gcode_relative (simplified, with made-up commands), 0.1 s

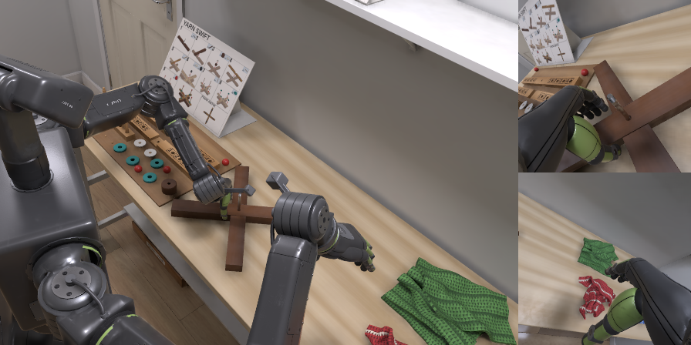R 459 -316 366, 0 0 -100, 100 0 0, 96, tips 15 -12 123, 21 106 124, 4 106 125, -13 107 122, -28 104 102. L 481 159 40, 14 -1 -99, -50 -86 -7, 58, tips 15 -10 125, 21 -83 125, 4 -83 125, -12 -84 122, -27 -86 109. Base. Camera 74 -659 1023, 39 63 -67, 89 -45 9

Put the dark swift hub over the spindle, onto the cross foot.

T2 G91 G1 X-0.3 Y0.3 Z16.9 A0.0 B0.0 C0.0 S57.6
